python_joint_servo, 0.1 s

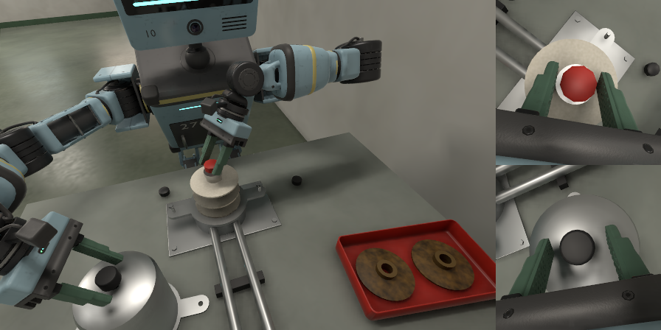R joints 130 38 -75 59 -66 89 -55, 665 -239 187, 9 56 -82, 99 -16 0, 56. L joints 146 27 -89 116 -84 60 30, 452 -35 192, 25 -52 -82, -90 -44 0, 42. Torso joints 292. Base. Camera 908 -59 571, -73 18 -65, 28 96 -5
right.servo_j([2.268, 0.656, -1.302, 1.021, -1.157, 1.561, -0.966])
right.gripper.move(0.056)
left.servo_j([2.547, 0.477, -1.545, 2.030, -1.471, 1.054, 0.527])
left.gripper.move(0.042)
torso.move(0.292)
base.move(0.000, 0.000, 0.000)

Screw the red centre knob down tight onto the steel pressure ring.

left.servo_j([2.548, 0.475, -1.545, 2.030, -1.472, 1.053, 0.530])
left.gripper.move(0.002)
